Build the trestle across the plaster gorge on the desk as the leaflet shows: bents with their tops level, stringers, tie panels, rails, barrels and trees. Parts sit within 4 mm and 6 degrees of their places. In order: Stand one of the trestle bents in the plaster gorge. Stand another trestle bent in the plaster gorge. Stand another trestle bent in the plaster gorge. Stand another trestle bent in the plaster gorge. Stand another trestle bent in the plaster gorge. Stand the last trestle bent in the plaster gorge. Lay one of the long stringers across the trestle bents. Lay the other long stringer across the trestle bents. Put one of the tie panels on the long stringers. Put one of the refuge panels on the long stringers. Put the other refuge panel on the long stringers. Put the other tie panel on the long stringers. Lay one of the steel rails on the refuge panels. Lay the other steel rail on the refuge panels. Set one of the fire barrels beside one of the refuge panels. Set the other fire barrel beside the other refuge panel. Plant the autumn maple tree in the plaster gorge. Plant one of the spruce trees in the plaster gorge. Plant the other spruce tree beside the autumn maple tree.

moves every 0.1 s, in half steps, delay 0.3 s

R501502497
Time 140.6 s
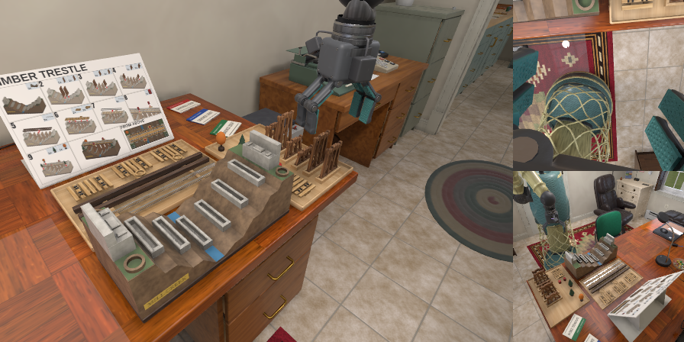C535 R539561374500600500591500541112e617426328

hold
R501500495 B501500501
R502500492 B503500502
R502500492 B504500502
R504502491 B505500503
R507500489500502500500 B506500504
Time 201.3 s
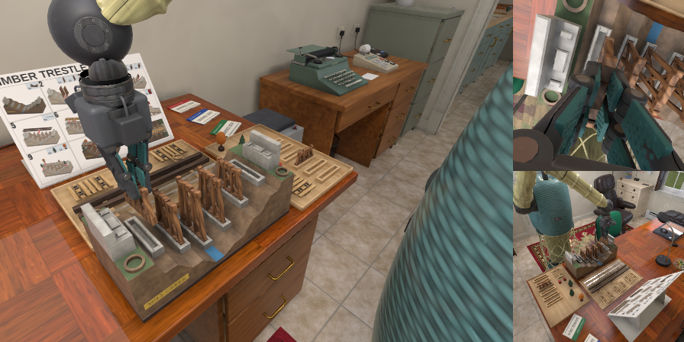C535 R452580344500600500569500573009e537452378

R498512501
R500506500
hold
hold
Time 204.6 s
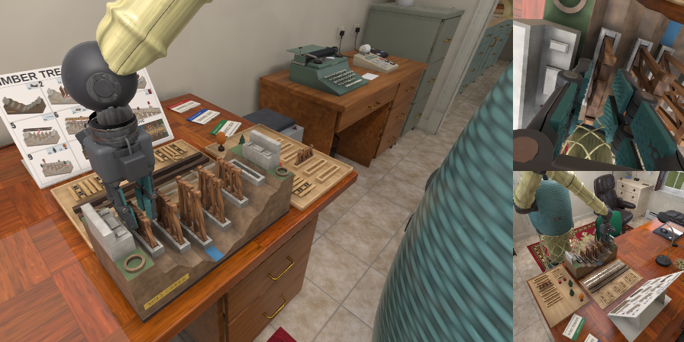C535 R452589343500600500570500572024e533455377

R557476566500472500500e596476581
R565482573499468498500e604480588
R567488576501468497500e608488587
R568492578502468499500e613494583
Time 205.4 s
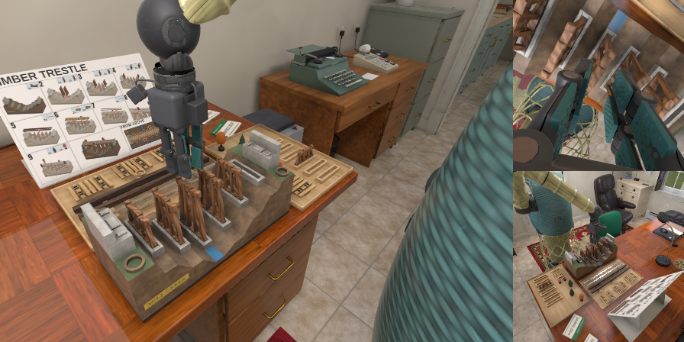C535 R474578368499600500540500592024e564451403

R569496580502468499500e627516563
R571498579501468497500e628520557
R568500578501468497500e629524555
R568500578502468499500e630528549
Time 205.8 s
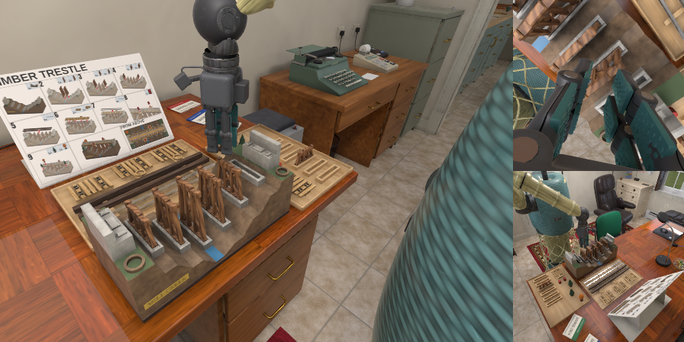C535 R488576383499600500519501598024e579453414

R571504579502468499500e631532542
R571508579502468499500e628536537
R568510578501468497500e626540533
R568516578501468497500e623544528
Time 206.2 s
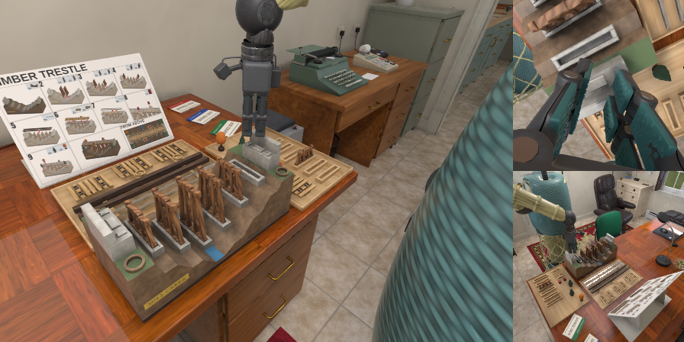C535 R504576401499600500494500600024e601459425

R568522578502468499500e620548523
R567528576502468499500e615552519
R565536573502468499500e606554515
R562548571502468499500e598556513
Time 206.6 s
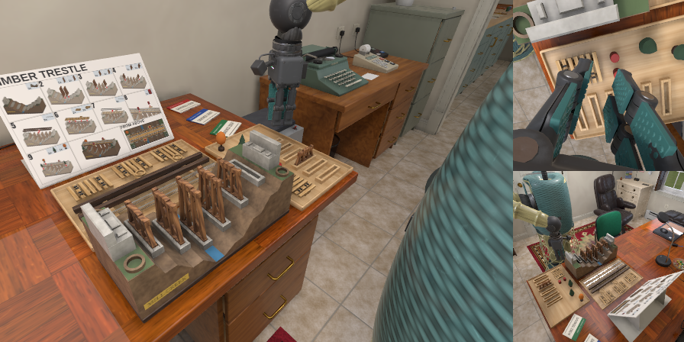C535 R520577418499600499469500595024e623467432

R556562565501468497500e581560513
R548574555501468497500e568560514
R535580540502470499500e549554513
R521580525502476499500e533546513
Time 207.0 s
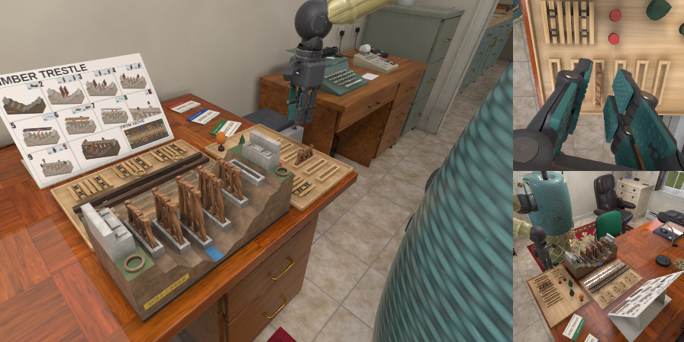C535 R534585435499600499447500585024e641478436

R509568511502486499500
R502552503
R500532500
R500516500
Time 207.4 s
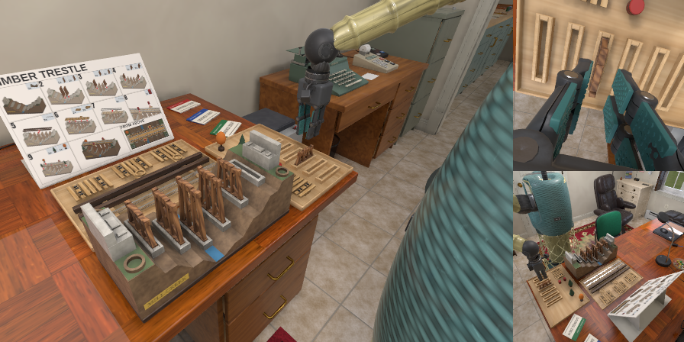C535 R543604444500600499428501570024e646490441

hold
hold
hold
hold
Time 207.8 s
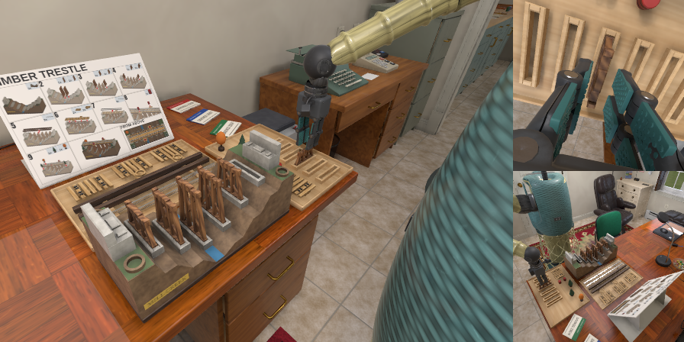C535 R544610445500600500428500569024e644492442

hold
R496514498
R496526498
R497532499e521522504
R499532498
R499526498
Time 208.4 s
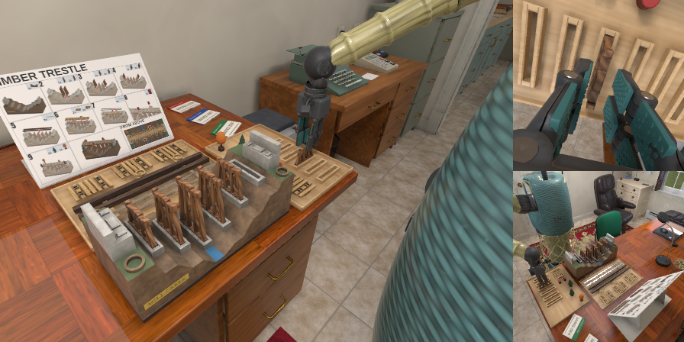C535 R543612445500600500428500569024e643493442

R497516499
hold
hold
R502502499500500500482
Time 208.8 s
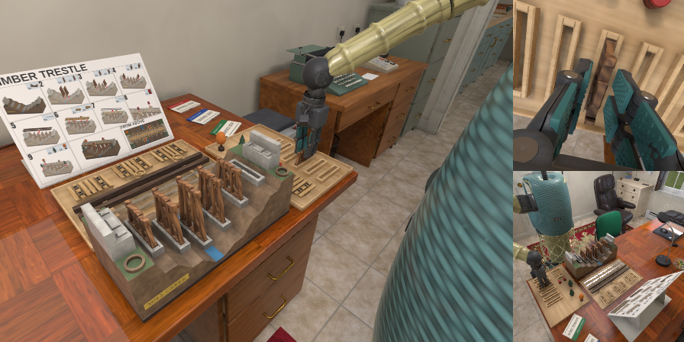C535 R543617445500600500428500569024e641495444

hold
hold
hold
hold
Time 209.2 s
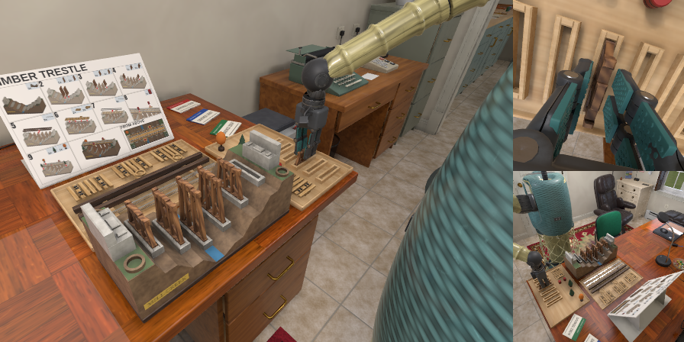C535 R543618445500600500428500569010e641496444

hold
R497494499500500500496
R497484499
R498466497
R498446497500504500500e548486484
R493424492500518500500e548476479
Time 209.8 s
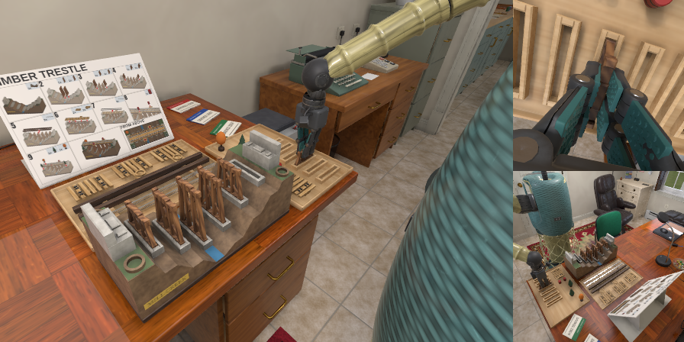C535 R543617445500600500428500569009e641495444

R488410486500534500500e541462474
R478404474500544500500e528452472
R470404464499546498500e516450472
R461410456499546498500e503448473
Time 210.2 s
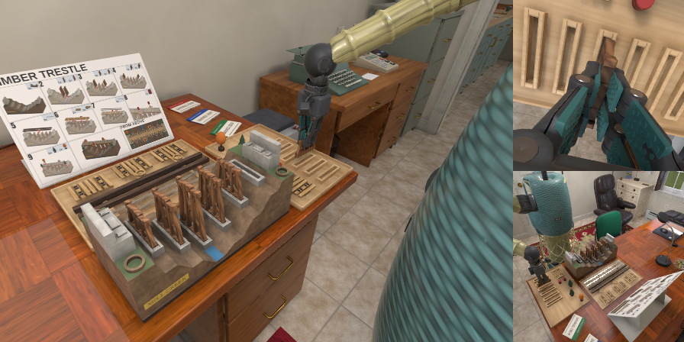C535 R543603444499600500435499576009e646487439

R454420448499548498500e492448474
R446430439500548500500e480446474
R440438433500546500500e472446472
R437446428500546500500e467448471
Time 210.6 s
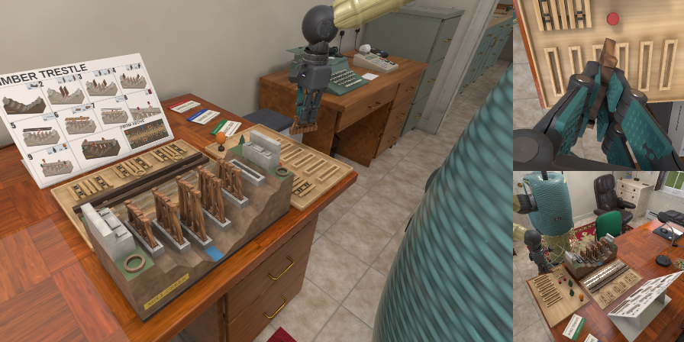C535 R537584437499600500461500592009e643478435

R436454426498546501500
R434462425498546501500
R432468422498546501500e451450464
R430482418500546500500e447458464
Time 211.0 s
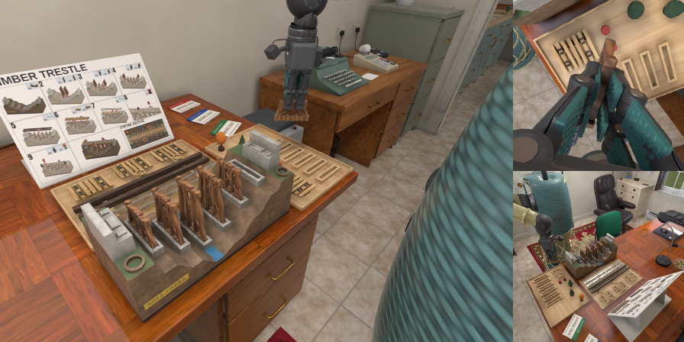C535 R523569421500600501501499600009e627460427

R431500420500546500500e441462462
R437532430498546501500e437472467
R448560442498546501500e437484474
R464580461499542503500e447496484
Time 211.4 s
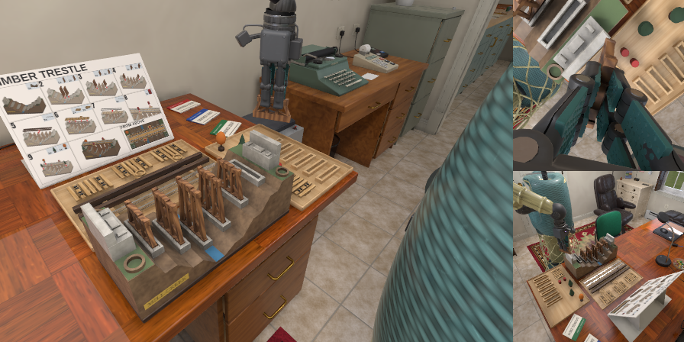C535 R508563403500600501536499593009e606449417

R479582480499536503500e461504493
R491570492499522503500e481510504
R496556498500508500500e498512513
R499536498e512508514
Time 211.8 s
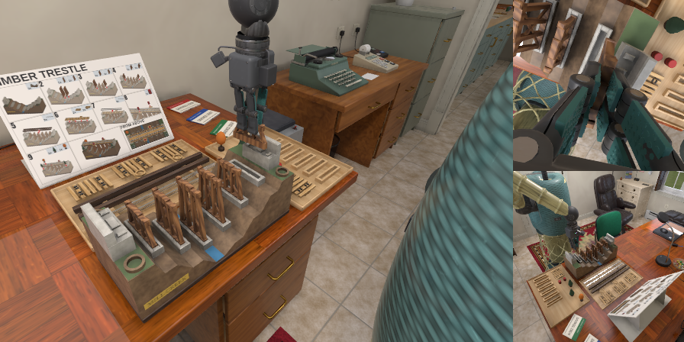C535 R499576392500600500565500576009e587447411

R500518500e526504513
R500508500
hold
hold
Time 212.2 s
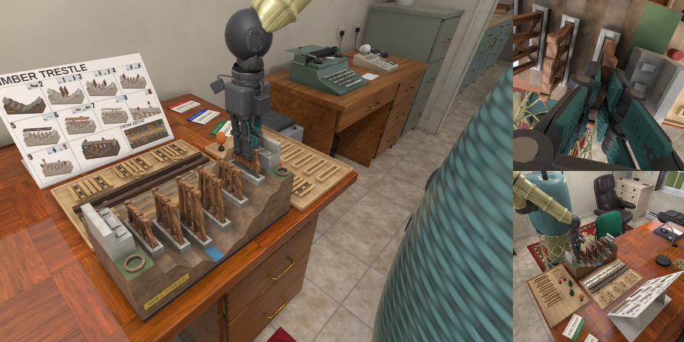C535 R498586392500600500570500572009e581450411

hold
hold
R499504498
R499508498
R499510498
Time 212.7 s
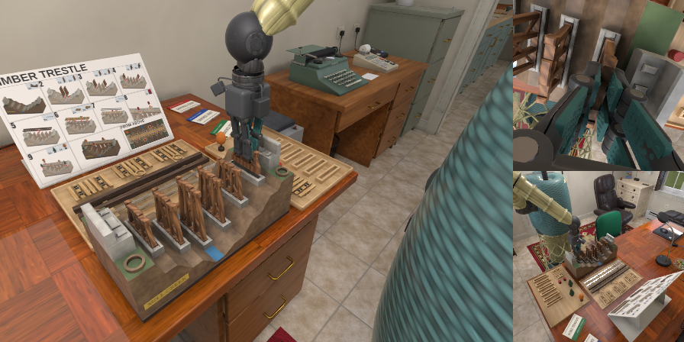C535 R498586392500600500570500572009e581450411

R499512498
R499512498
R497512499
R497512499
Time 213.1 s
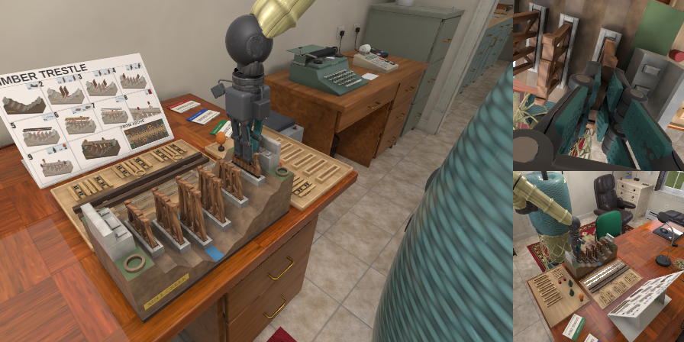C535 R498588392500600500570500572009e580450411

R499512498
R499510498
R499510498
R497510499
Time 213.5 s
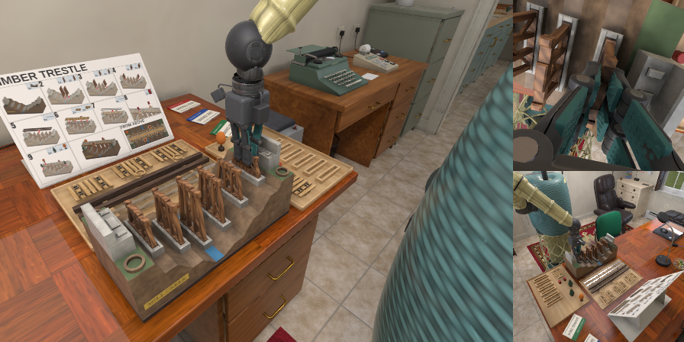C535 R498591392500600500569500572009e578451411

hold
hold
hold
R499502498500500500515
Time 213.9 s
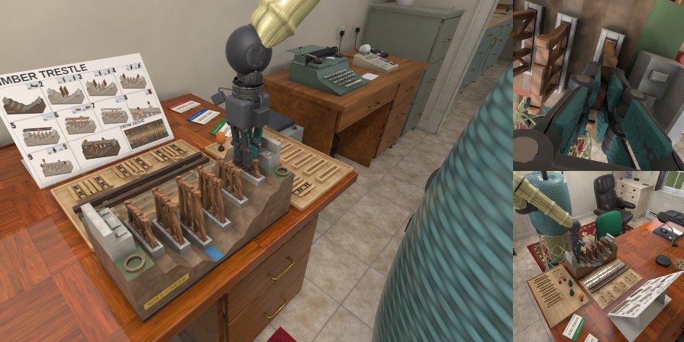C535 R498592392500600500569500572009e577452411

hold
hold
hold
hold
hold
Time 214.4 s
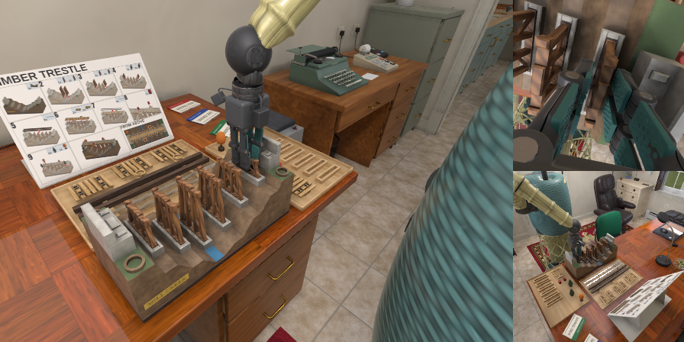C535 R498592392500600500569500572024e577452411

R498496501
R498486501
R497470499e554488510
R493458500500496500500e558488513
R467458507500482500500e543502519
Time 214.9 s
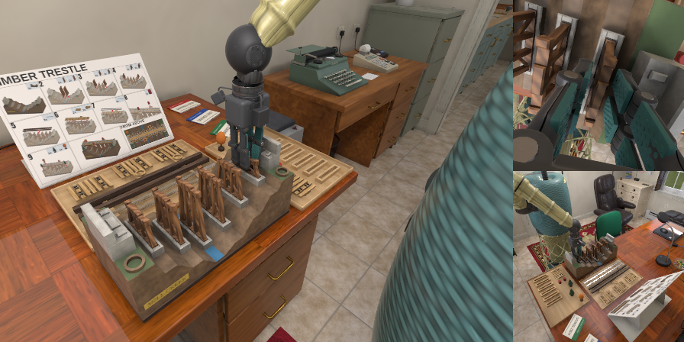C535 R498590392500600500569500572024e579451411

R440468516500466500500e522522529
R416482523500454500500e499540538
R400492528500450500500e481552539
R396500528500448500500e470558536
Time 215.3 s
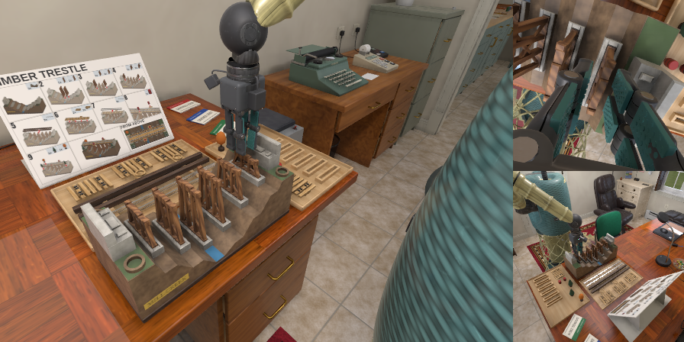C535 R492581393500600500559500581024e581452413

R396506528500446500500e467558531
R394510529501446502500e464558526
R394514529501446502500e459560521
R396522528501446502500e457564518
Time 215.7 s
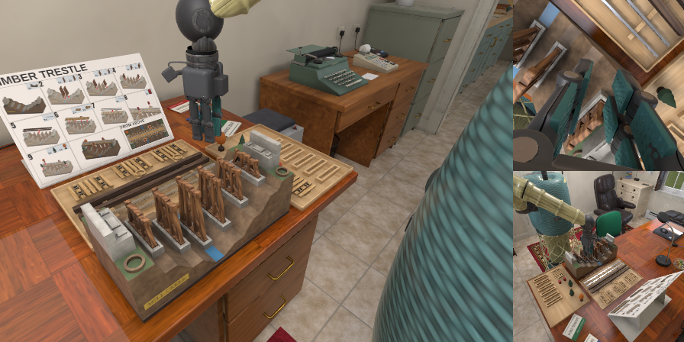C535 R470580400501600499523501597024e569466419

R399532526501446502500e455568514
R407548526501446502500e456572512
R415562524501446502500e458574511
R428578519502446503500e465576511
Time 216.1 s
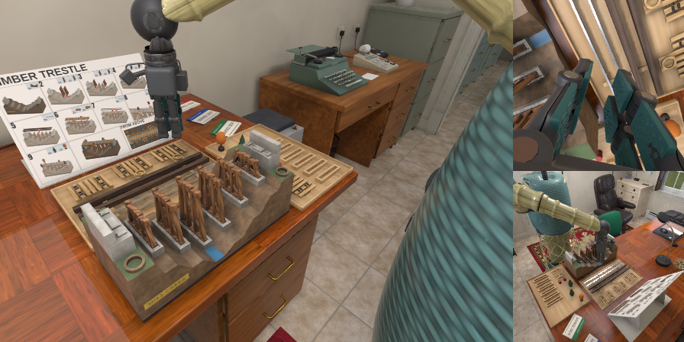C535 R447584406501600499481501598024e553482421

R441590514502446503500e472574512
R460594511502450503500e483568514
R476588507501458502500e495554515
R489574502503476501500e504536514
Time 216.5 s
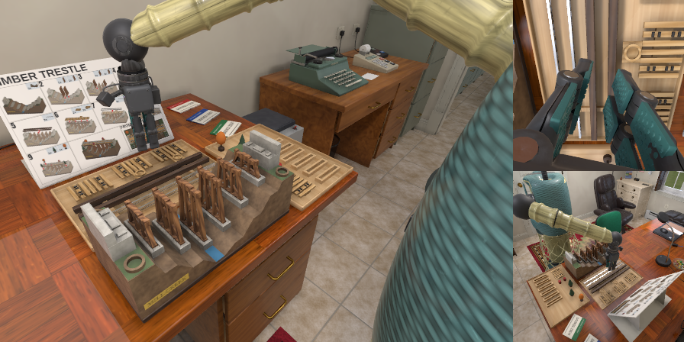C535 R433597411500600499448501585024e543496421

R495556499
R496534498
R497518499501500502500
hold
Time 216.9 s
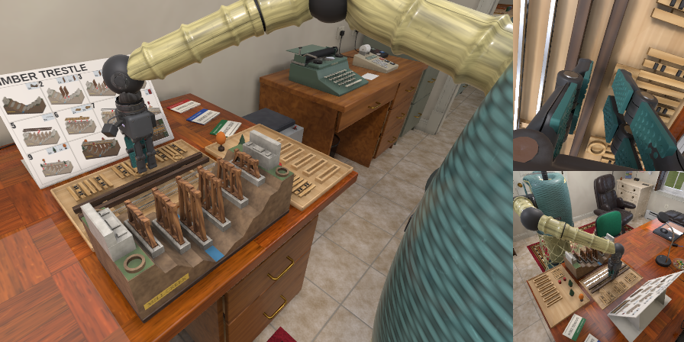C535 R428615412500600500428501569024e535513421

hold
hold
hold
hold
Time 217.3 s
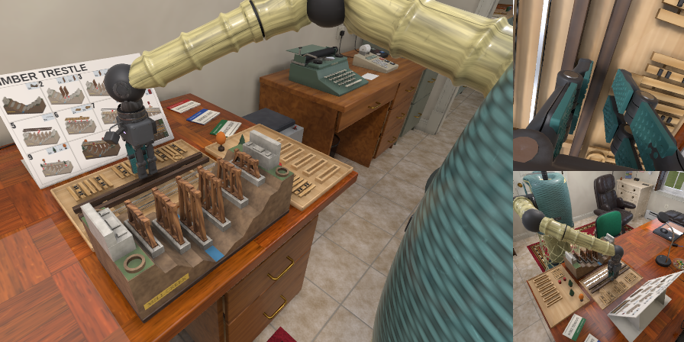C535 R428617412500600500428500569024e535514421

R500512500
R501520497
R499524498
R499524498
R500520500
R498512501
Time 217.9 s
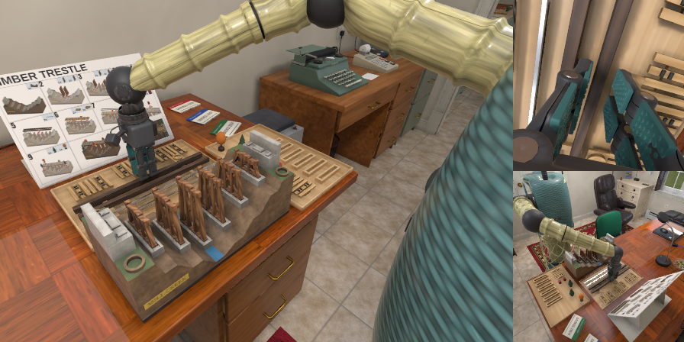C535 R428619412499600500428500569024e535514421

R497506499
hold
R499502498500500500483
hold
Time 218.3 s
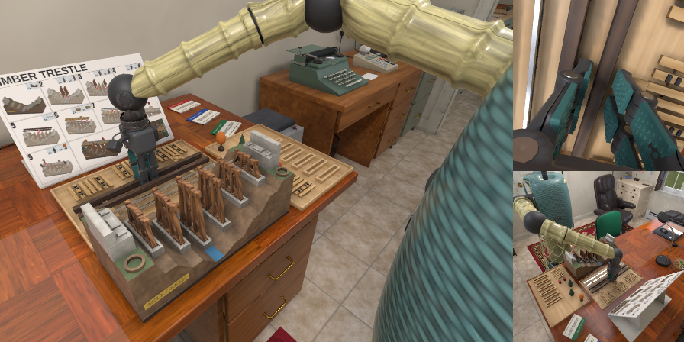C535 R428623412500600500428500569024e534516420

hold
hold
hold
hold
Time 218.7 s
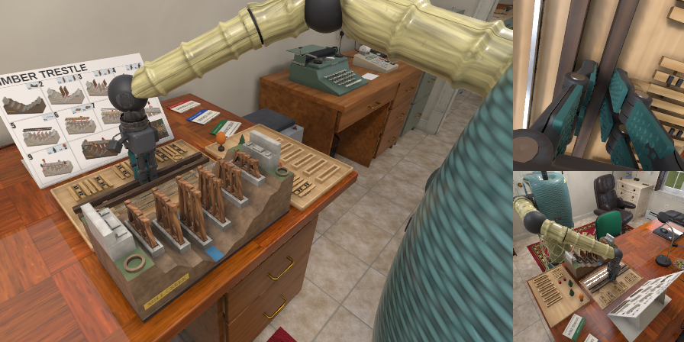C535 R428623412499600500428500569012e534516420

R498496501
R499488498
R503470494e532470519
R510454490e537458520
R524440477e547440521
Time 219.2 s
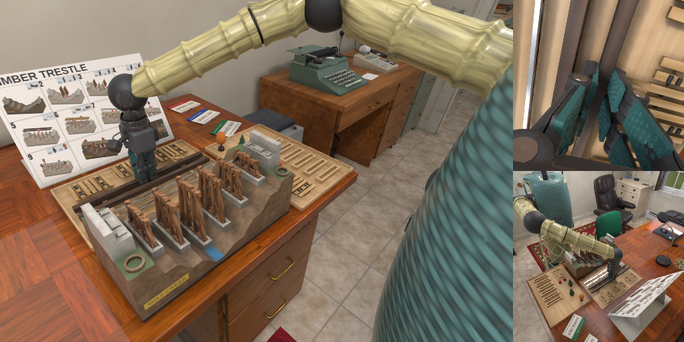C535 R428622412499600500428500569012e534515420

R536430463e554428522
R545428453
R550430450
R552434447e565428516
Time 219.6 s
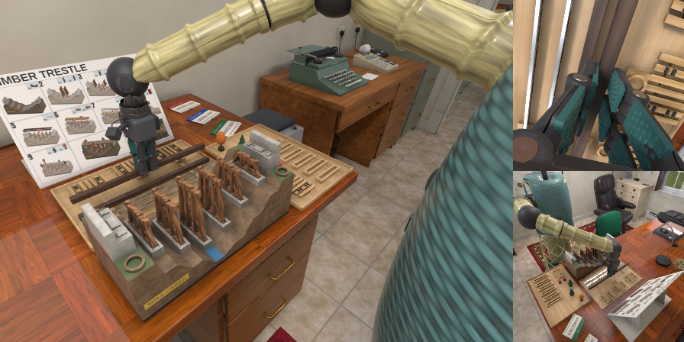C535 R432611408499600500428499569012e538509422

R554434446e566432515
R556436445e566432510
R554436446e567434508
R556438445e569436507
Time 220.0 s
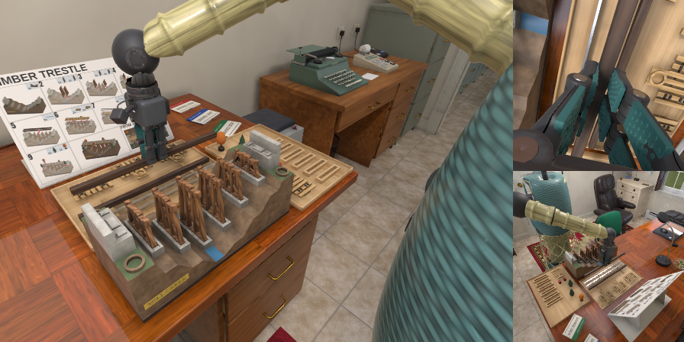C535 R445593396499600500428499569012e549490423

R556438445e568438505
R555442443e567442503
R555452443e565450504
R551474448
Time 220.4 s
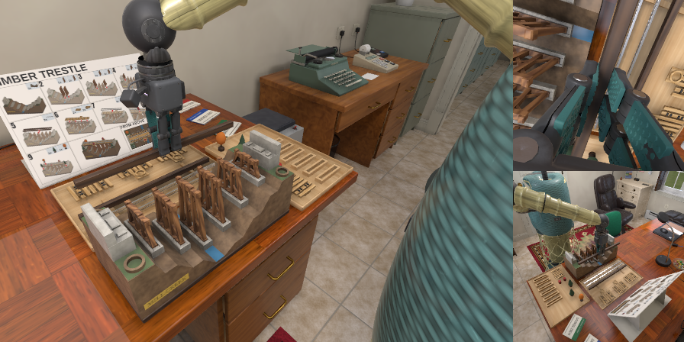C535 R458579384499600500428499569012e559477421

R542498457
R526520473
R509532488
R502528496
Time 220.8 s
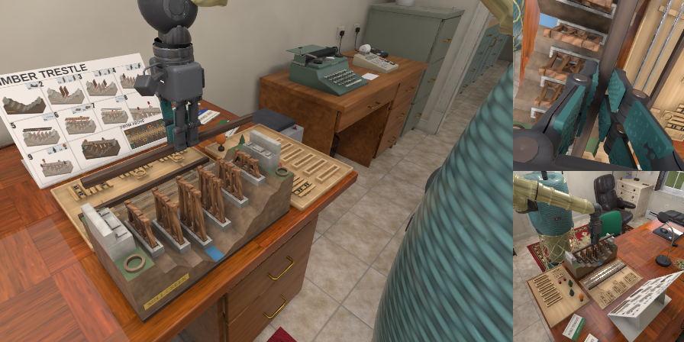C535 R469572373499600500428499569012e565468420

R499518498
Re529504518
hold
hold
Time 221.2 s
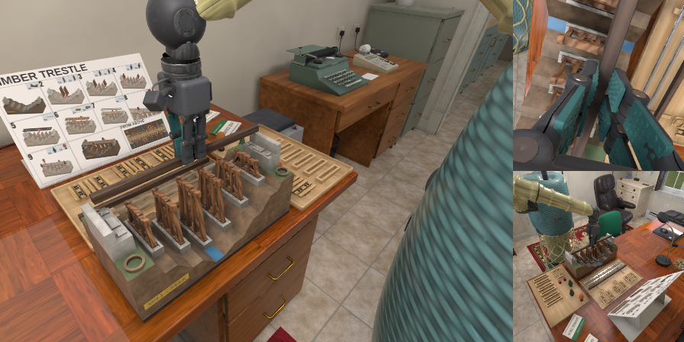C535 R471577371500600500428500569012e564470420

hold
hold
R499504498
R499508498
R499512498
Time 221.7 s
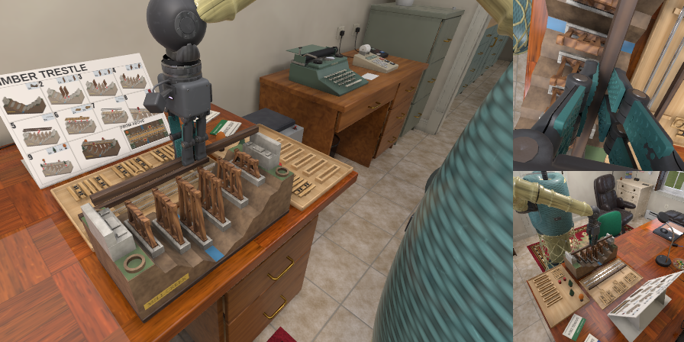C535 R471577371500600500428500569012e564471420

R497512499
R497512499
R499512498
R499512498
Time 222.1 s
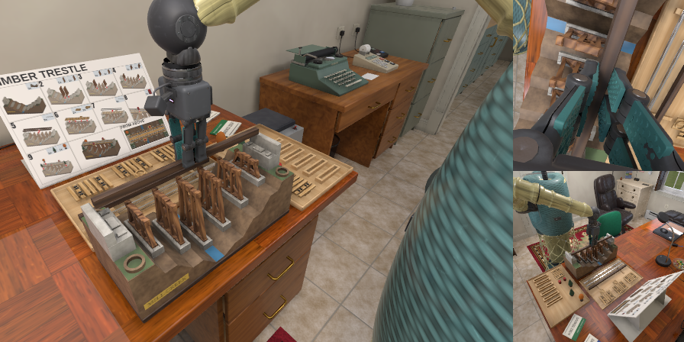C535 R471579371500600500428500569012e563471420

R497512499
R498514501
R500514500
R499512498
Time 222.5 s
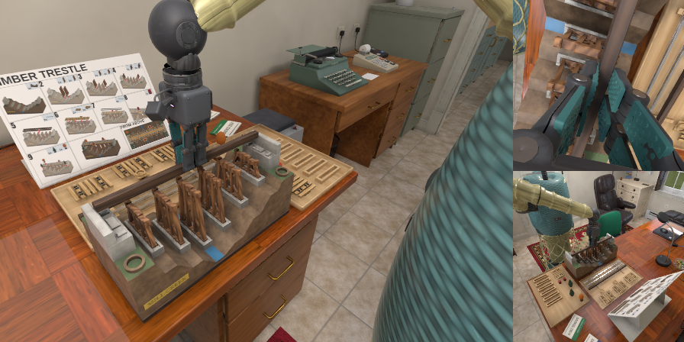C535 R471581371500600500428500569012e562472420

R496510498
R497512499
R499512498
R499512498
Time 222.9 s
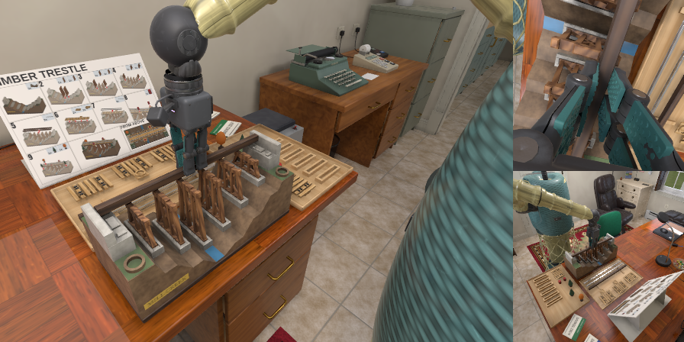C535 R471584371500600500428500569012e561473420

R499510498
R497508499
hold
hold
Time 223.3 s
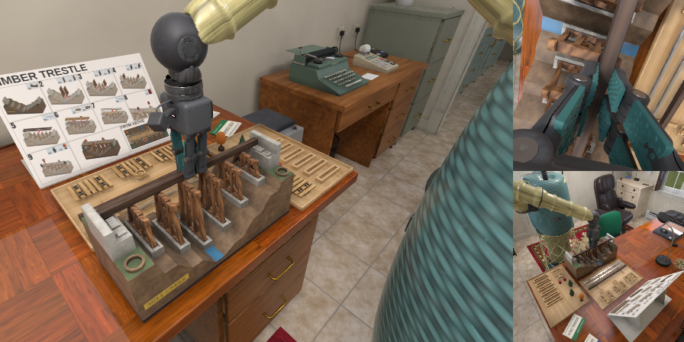C535 R471586371500600500428500569012e561473420

hold
hold
R500502500499500498510
hold
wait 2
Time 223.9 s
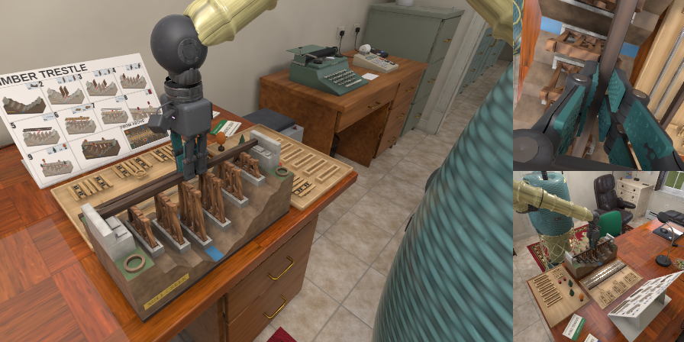C535 R471586371500600500428500569012e560474421

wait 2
R497496499
R497486499e535490512
R497466499e544482512
R493450504e546474508
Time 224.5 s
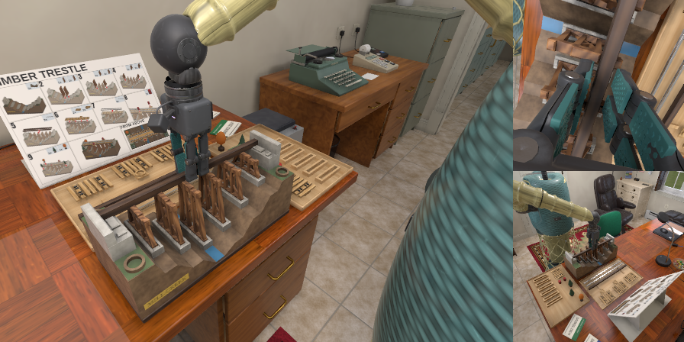C535 R471586371500600499428501569022e561474421

R481450516e542480508
R468468528e530494512
R451504542e512516516
R442540552e495534519
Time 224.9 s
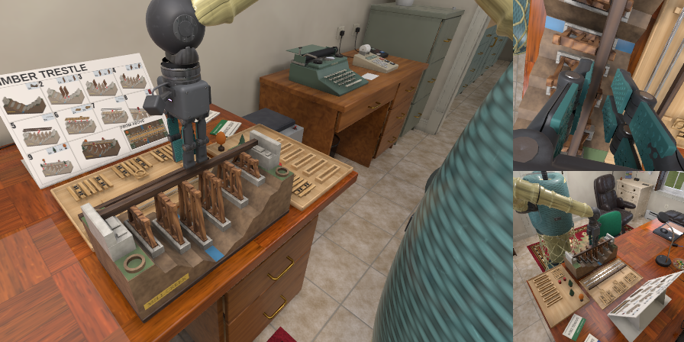C535 R470577372500600499428501569022e563471420

R441564553e487546521
R441574553e482550520
R442580555503498501500e482554520
R442580555e482556517
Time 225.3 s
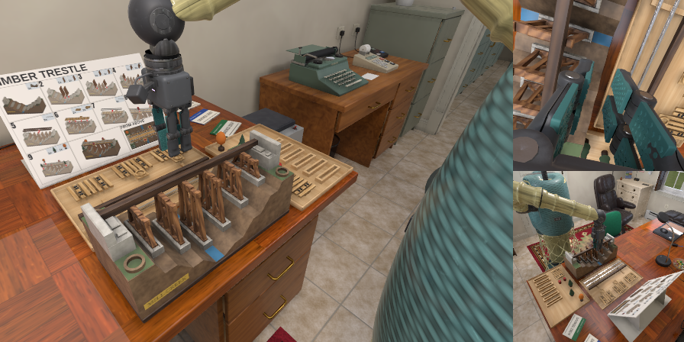C535 R458582383501600499428501569022e557479422

R443582554e483556514
R444582551e482556513
R446576547e484554512
R452572541e487550510
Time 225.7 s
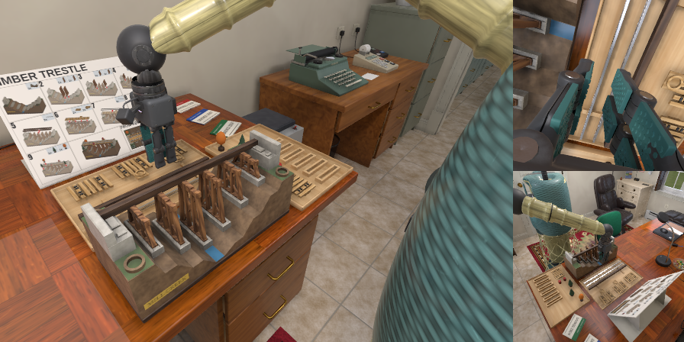C535 R445598396501600499427501569022e547493423

R467562531e496536509
R479548519e503522510
R489532509e511508512
R497518502e520496514
